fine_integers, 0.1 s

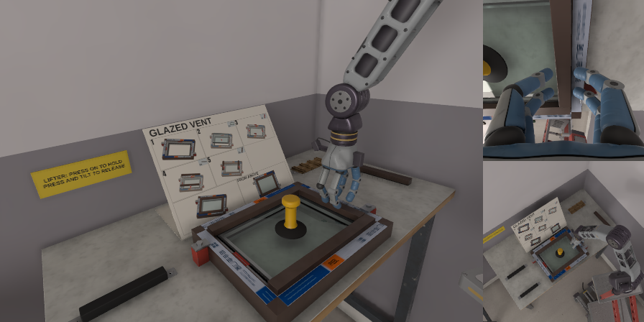R 645 273 72, 0 1 -100, 40 -91 -1, 31, tips 18 -23 147, 18 24 146, -18 24 146, -18 -24 146. Base. Camera 107 625 429, 91 -18 -37, -22 -97 -6
64492,27252,7156,-30644,-6468,-105,3127,1806,-2334,14653,1842,2392,14640,-1842,2389,14641,-1842,-2438,14613,0,0,0

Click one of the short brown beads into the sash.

64860,27434,7087,-30647,-6468,-96,2262,1806,-1828,14653,1842,1946,14640,-1842,1976,14643,-1842,-2034,14613,1,-2,0
